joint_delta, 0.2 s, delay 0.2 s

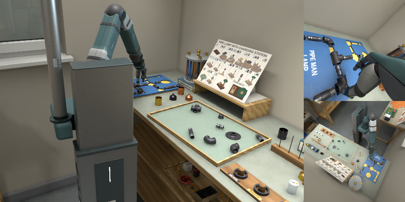R joints 45 31 113 -1 4, 467 -386 88, 3 2 -100, 67 -75 0, 37, tips 15 11 125, 15 83 126, 6 44 74. Torso joints 664. Base. Camera -1158 247 743, 83 -37 -41, -39 -92 3

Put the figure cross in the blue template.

R501500501499499499t500500500i500500500m500500500 B500500381
